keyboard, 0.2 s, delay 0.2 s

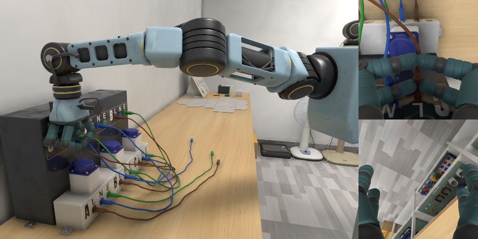R 672 140 1052, 0 100 0, -96 0 -28, 112, tips 19 -66 131, 19 66 131, -19 66 131, -19 -66 131. L -251 238 581, 1 100 -1, -27 0 -96, 0, tips 19 5 108, 19 -6 108, -19 -10 107, -19 8 107. Base. Camera 416, 0 26 97, 100 0 0

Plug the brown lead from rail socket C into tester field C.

L> a2 w1
